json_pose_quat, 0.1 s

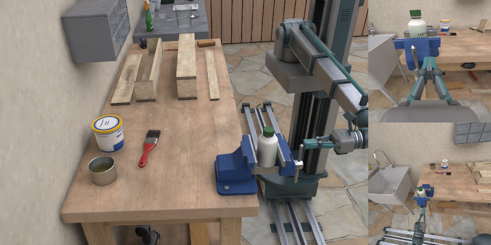R 287 731 100, 99 -12 -7, -12 -99 0, 0. Base. Camera 740 1537 776, -6 -83 -55, -99 11 -6
{"arm": {"position": [0.287, 0.731, 0.100], "rotation": [0.040, 0.730, -0.045, 0.680], "gripper": 0.000}, "base": [0.000, 0.000, 0.000]}

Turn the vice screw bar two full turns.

{"arm": {"position": [0.289, 0.731, 0.089], "rotation": [0.042, 0.708, -0.042, 0.704]}}
